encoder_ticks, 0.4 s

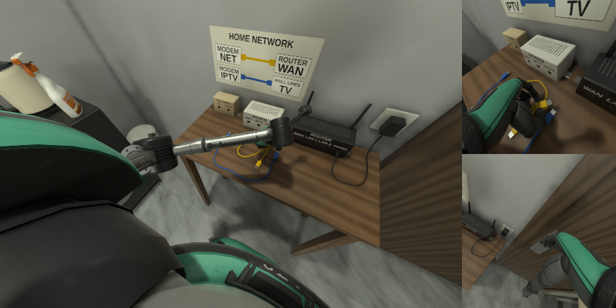R joints 103 62 -40 90 75 -113 19, 458 -381 518, 0 0 -100, 100 0 0, 96, tips 15 -12 123, 21 106 124, 4 106 125, -13 107 122, -28 104 102. L joints 46 29 -60 105 14 -99 124, 515 97 50, 26 -29 -92, -48 -87 14, 4, tips 18 -33 107, 20 -59 109, 6 -45 63, -10 -43 56, -22 -42 51. Torso joints 275. Base. Head 29 48. Camera 108 38 520, 51 32 -80, 48 -88 -4
3216,2749,1598,3069,2904,763,2265,96,15,-12,123,21,106,124,4,106,125,-13,107,122,-28,104,102,2571,2382,1363,3242,2209,926,3460,4,18,-33,107,20,-59,109,6,-45,63,-10,-43,56,-22,-42,51,275,0,0,2048,2375,2600

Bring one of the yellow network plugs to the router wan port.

3215,2749,1598,3069,2905,763,2266,96,15,-12,123,21,106,124,4,106,125,-13,107,122,-28,104,102,2621,2110,1315,2950,2053,760,3702,0,19,-47,98,21,-42,98,6,-45,63,-11,-43,56,-21,-41,51,275,0,0,2048,2375,2599
